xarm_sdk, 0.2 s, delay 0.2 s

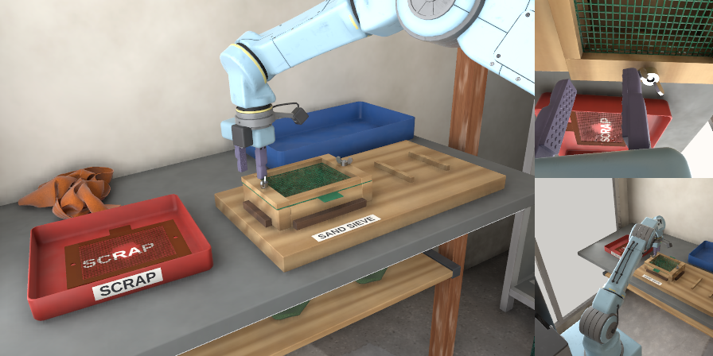R 701 203 906, -1 0 -100, -97 -25 1, 43. Camera 3 541 1230, 82 -41 -40, -48 -88 -7
arm.set_servo_cartesian([701.4, 203.4, 906.4, 179.5, 0.0, -75.4])
arm.set_gripper_position(512)

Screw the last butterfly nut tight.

arm.set_servo_cartesian([670.8, 199.6, 906.5, 179.5, 0.1, -74.3])
